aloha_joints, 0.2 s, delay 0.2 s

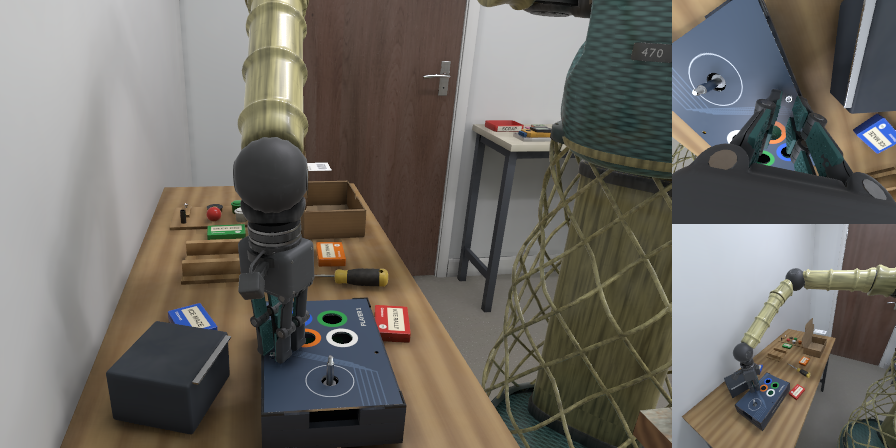R joints 96 34 51 83 -76 -59 -143, 812 -246 83, -7 -1 -100, 10 -100 0, 18. Torso joints 808. Base. Camera 1232 181 495, -72 -58 -38, -64 77 3
[1.680, 0.602, 0.883, 1.457, -1.332, -1.023, -2.503, 0.16, 0.808, 0.000, 0.000, 0.000]

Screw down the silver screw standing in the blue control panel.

[1.637, 0.615, 0.939, 1.445, -1.405, -1.066, -2.872, 0.16, 0.815, 0.000, 0.000, 0.000]
